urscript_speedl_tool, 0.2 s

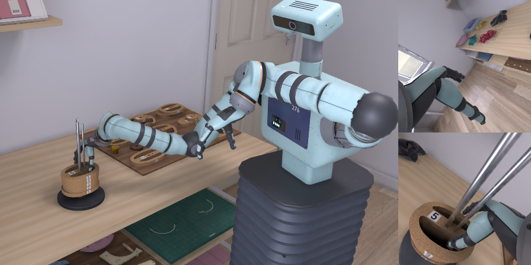R -346 794 1379, -18 96 -20, -72 1 70, 62, tips 13 2 104, 18 76 105, 4 76 105. L 74 512 1000, 0 100 0, 86 0 51, 81, tips 13 10 103, 18 -89 104, 3 -90 105. Base. Camera 1668, 3 42 90, 100 -6 0

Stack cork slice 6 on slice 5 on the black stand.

speedl(in_tool([-0.016, 0.003, -0.078, 0.00, 0.00, 0.00]), a=5) # right
rq_move(61) # right
set_thumb([0.000, 0.006, 0.000]) # right
set_index([0.000, 0.000, 0.000]) # right
set_middle([0.000, 0.000, 0.000]) # right
speedl(in_tool([0.000, 0.000, 0.000, 0.00, 0.00, 0.00]), a=5) # left
rq_move(0) # left
set_thumb([0.000, 0.000, 0.000]) # left
set_index([0.000, 0.000, 0.000]) # left
set_middle([0.000, 0.000, 0.000]) # left
set_base([0.000, 0.000, 0.00])
